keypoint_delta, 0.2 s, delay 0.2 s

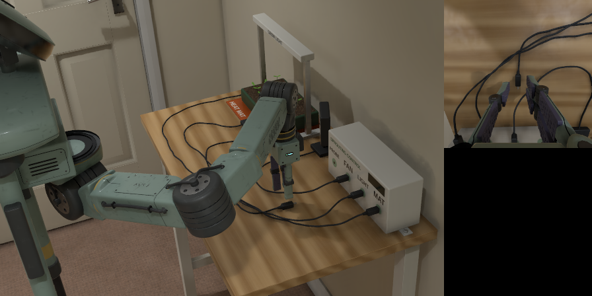R 66 926 1243, 1 100 0, -30 0 95, 32. Camera 1811, -5 54 84, 100 9 0

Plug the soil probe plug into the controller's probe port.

R494509499498500498498500499
